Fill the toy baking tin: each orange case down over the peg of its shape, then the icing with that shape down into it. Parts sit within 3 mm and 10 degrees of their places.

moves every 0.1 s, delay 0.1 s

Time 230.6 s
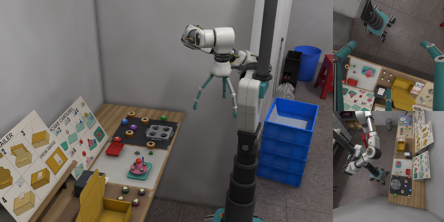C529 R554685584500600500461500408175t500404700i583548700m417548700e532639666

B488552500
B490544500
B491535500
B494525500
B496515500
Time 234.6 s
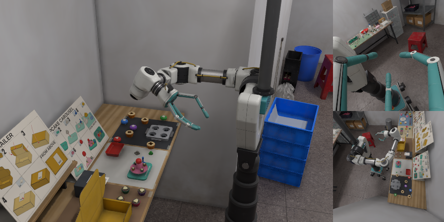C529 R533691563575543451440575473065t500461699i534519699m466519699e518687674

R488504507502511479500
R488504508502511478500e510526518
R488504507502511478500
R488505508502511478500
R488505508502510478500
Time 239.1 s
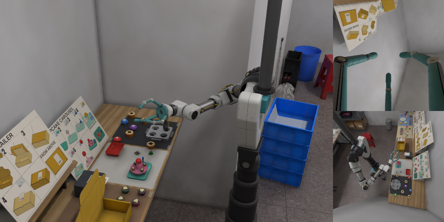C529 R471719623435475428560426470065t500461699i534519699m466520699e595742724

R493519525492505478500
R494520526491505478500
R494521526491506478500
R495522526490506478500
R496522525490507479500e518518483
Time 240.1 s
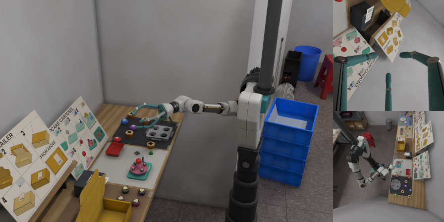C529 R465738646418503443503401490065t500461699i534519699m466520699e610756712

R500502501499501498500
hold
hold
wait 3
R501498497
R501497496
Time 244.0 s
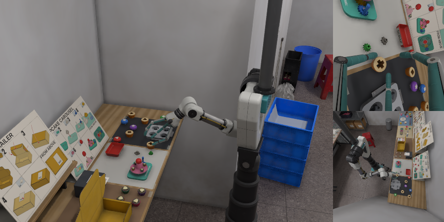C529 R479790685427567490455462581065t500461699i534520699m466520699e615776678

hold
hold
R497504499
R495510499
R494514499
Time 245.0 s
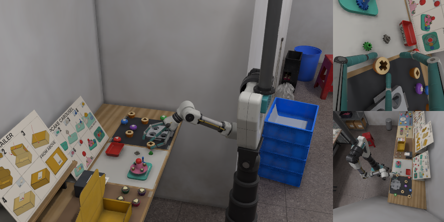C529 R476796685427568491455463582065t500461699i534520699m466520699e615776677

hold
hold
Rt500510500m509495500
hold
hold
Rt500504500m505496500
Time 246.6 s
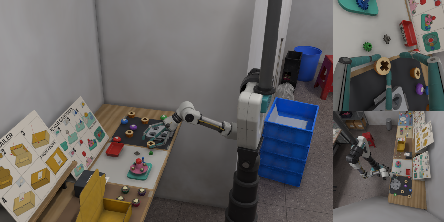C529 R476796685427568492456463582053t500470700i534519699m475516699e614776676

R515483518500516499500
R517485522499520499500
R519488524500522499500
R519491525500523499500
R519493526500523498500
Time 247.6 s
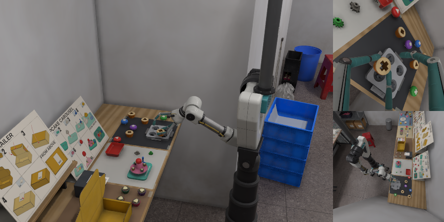C529 R491789708436570530506465594053t500470700i534520699m475516699e613780659

R508509510501510499500
R504507505
hold
R501500500500501500500
hold
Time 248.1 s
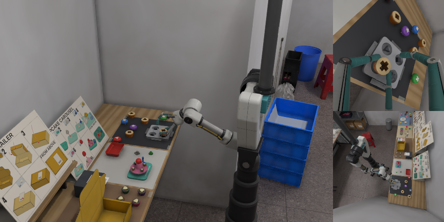C529 R494792713441571539519465592053t500470700i534520699m475516699e612780654

hold
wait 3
R500499500
hold
hold
hold
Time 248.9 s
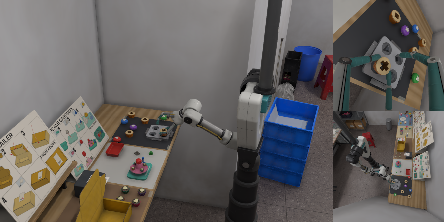C529 R494792714442571539519465592053t500470700i534520699m475516699e612780654

hold
R501499499500500501500
R502499499499499502500
R502501499
R502502499
R501503499
R500504499
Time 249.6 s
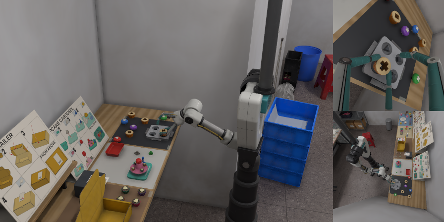C529 R494793714440570538519466592053t500470700i534520699m475516699e613780654

R500505499
R501506499
R501505499
R501505499
hold
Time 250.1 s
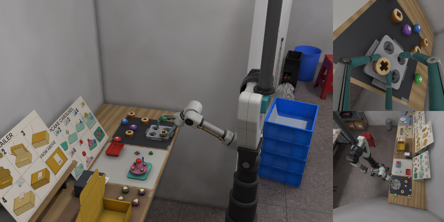C529 R494795714440570538519466592053t500470700i534520699m475516699e614780653

R500501499
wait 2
Rt500501500m500499500
Rt500501500
Rt500499500m500499500
Ri501501500m500499500
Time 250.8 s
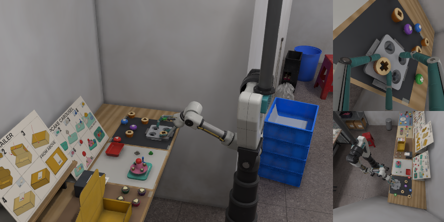C529 R494796714440570538519466592054t500470700i534520699m474517699e615780653

Rt500498500i502501500m499500500
Rt500498500i503502500m498501500
Rt500493500i505503500m493503500
Ri503502500m494502500
Ri501500500
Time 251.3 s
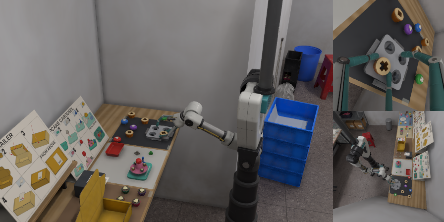C529 R494797714440570538519466592066t500463700i538522699m469519700e615780653

R500497499i498499500
R499489499i497498500
R494480499i496498500e490500509
R484471499501498501500i497498500
R472469499502496502500
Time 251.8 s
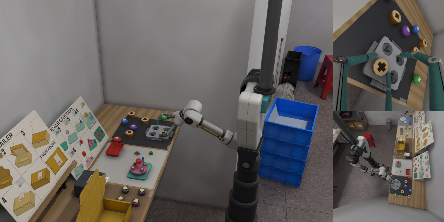C529 R493793714440570538519466592066t500461700i535520699m467520700e613780654

R459472500502495502500
R449480500502494502500
R443488500502493503500
R442495500502493504500e462492518
R442500501502493504500
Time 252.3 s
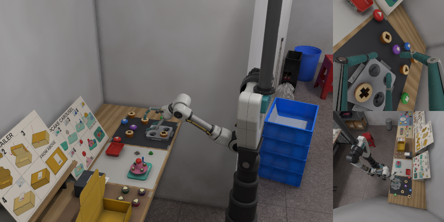C529 R473784714435567535512464592065t500461700i534520699m467520700e597779660

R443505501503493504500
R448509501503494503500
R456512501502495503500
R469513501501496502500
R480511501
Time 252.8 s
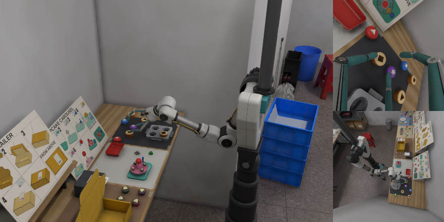C529 R450787715429563531506461592065t500461700i534520699m467520700e583775665

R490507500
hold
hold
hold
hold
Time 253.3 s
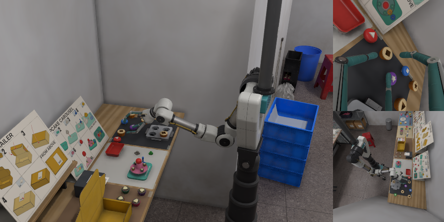C529 R446790715428563530505461592065t500461700i534520699m467520700e580774666

hold
hold
R494492501501497500500
R486487504501494501500
R472486508501489501500
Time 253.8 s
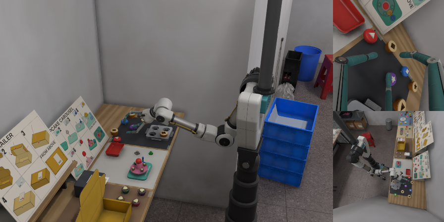C529 R446789715428563530504461592065t500461700i534520699m467520700e580774666

R461490512500485502500e477479539
R456497514500482502500
R457503515500483502500
R466507511500487502500
R477509506500492501500
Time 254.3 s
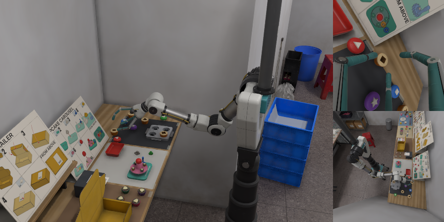C529 R428787720422561513484460590065t500461700i534519699m467520700e570765680

R488507502
hold
hold
hold
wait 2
R498504499
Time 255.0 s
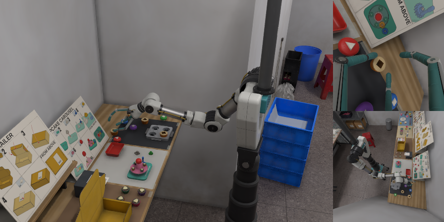C529 R423790721421560509480460589065t500461700i534519699m467520700e566762684

R496510499
R494514499
R495514499
R496511499
R497507499
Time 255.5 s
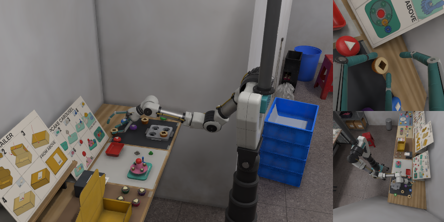C529 R421795721421560509480460589065t500461700i534519699m467520700e564761683

R498503499
hold
hold
hold
Rt500510500m508495500
hold
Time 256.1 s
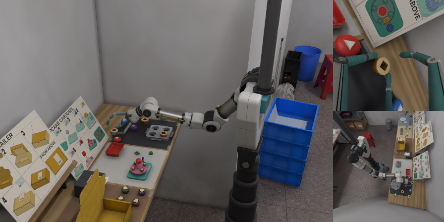C529 R420797721421560509480460589065t500461700i534519699m467520700e564761682

hold
Rt500504499m504497499
Rt500505498m506494499
Rt500506498m508492498
Rt500507498m510490498
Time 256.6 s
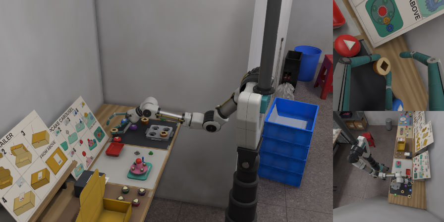C529 R420797721421560509480460589055t500470700i534519699m473517700e564761682

Rm511488497
Rt500508499m512486497
hold
hold
hold
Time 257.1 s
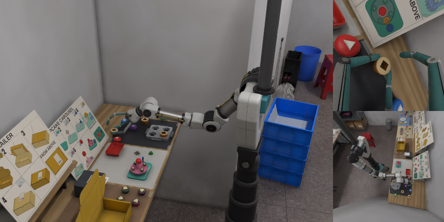C529 R420797721421560509480460589053t500469699i534519699m476516700e564761682

R506491500500499500500
R513484501
R526478504500499500500
R537478506500498500500
R548480508500497499500
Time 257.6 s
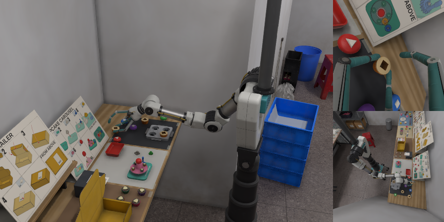C529 R424793722421560508479460589053t500469700i534519699m476515700e567762684

R555483510499497499500
R559487511499497499500
R560490511499497499500
R560493511500497499500e555503521
R560495511500497499500
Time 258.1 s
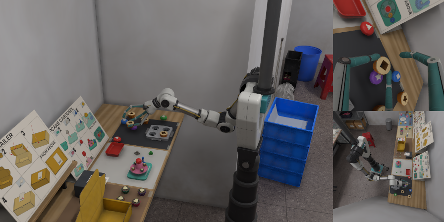C529 R447786726421561505476461589053t500469700i534519699m476515700e587767691

R560499511499496499500
R559502510499496499500
R554507509499497499500
R546510508499497499500
R533513505
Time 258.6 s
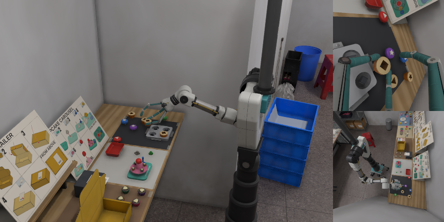C529 R473787732422562501471462588053t500469700i534519699m476515700e612767698

R520513503
R509509500
hold
hold
R501499499
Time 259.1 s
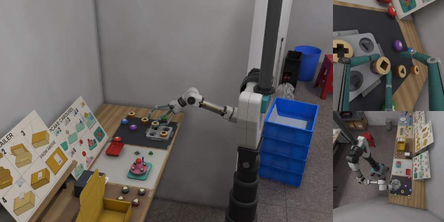C529 R482792733422562499469463588053t500469700i534519699m476515700e621766698

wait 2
R500500499500500499500
R500501499500501499500
R500503499500501499500
R500504498500501499500
R501505498
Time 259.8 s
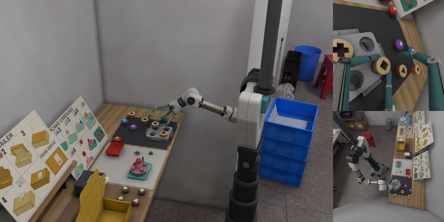C529 R482793733422563499469463588053t500469700i534519699m476515700e620766698

R501505499
R501506499
R500505499
R500504499
hold
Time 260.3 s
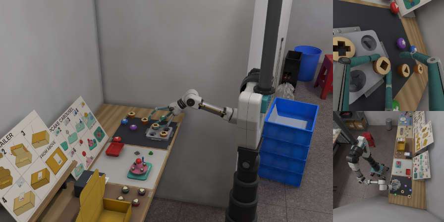C529 R482796733423564500470464588053t500469700i534519699m476515700e620767697

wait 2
Rt500501500m499500500
Rt500499500m500500501
Ri501501500m499500500
Rt500499500i502501500m499500500
Rt500498500i503502500m498500499
Rt500497500i503502500m498501500
Rt500494500i504502500m492503499
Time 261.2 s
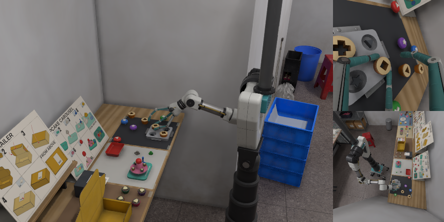C529 R482797733423564500470464588058t500467700i536521699m474517700e620767697

Ri502501500
Ri499500500
R500492500i497498500
R498484502i496498500m498500500
R493475510i496498500
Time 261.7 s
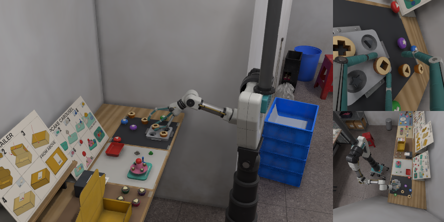C529 R482796733423564500470464588068t500461700i537522699m467520699e620767697

R488471518501501501500
R481476529501502501500i499499500
R476483536502503501500
R474494537
R476502533502502501500
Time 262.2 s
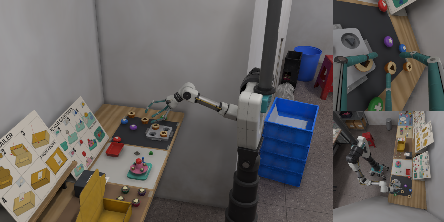C529 R476787743422563502472462588066t500461700i534520699m466520699e613763703

R481507523
R487509514
R493506506
hold
hold
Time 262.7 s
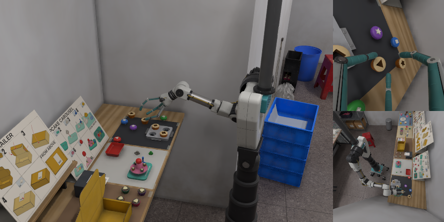C529 R468789753422562504473461588066t500461700i534519699m466520699e604761706

hold
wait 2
R498505498500501500500
R496511498
R494515498
R495514500
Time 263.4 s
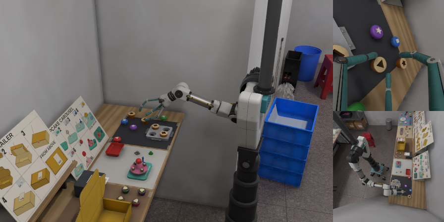C529 R467792753422562505474461588066t500461700i534519699m466520699e603761705

R496510500
R497507500
R498503499
hold
hold
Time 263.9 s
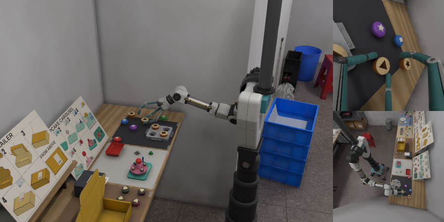C529 R465797753422562505474461588066t500461700i534519699m466520699e601762704

hold
Rt500510500m509495500
hold
hold
Rt500504499m505497500
Rt500506498m506494499
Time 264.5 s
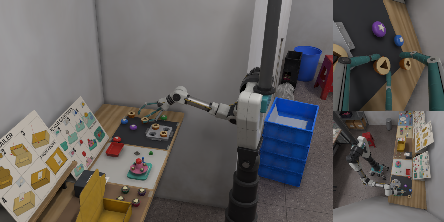C529 R465797753422562505474461588056t500469700i534519699m472517700e601762704

Rt500508498m508491499
Rt500508498m509489497
Rt500509499m511486497
Rm512484495
hold
